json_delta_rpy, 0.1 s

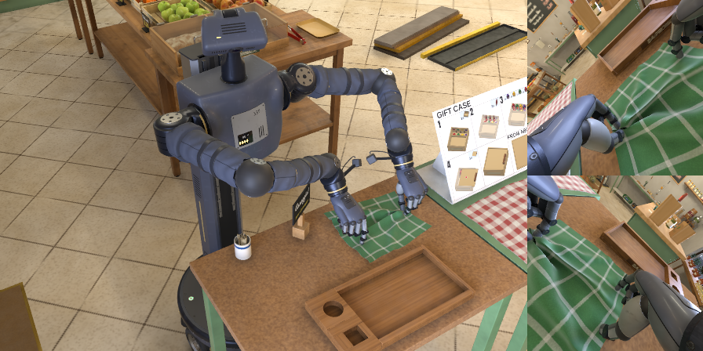R 465 104 17, -1 0 -100, 100 -2 -1, 47, tips 15 4 124, 15 90 126, 7 43 74, -10 40 66, -21 40 59. L 499 303 14, 1 0 -100, -97 25 -1, 0, tips 17 -37 123, 18 -53 124, 6 -45 63, -10 -43 56, -22 -42 51. Base. Camera 1248 -795 1169, -63 47 -62, 61 79 -3

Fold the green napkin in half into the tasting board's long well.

{}
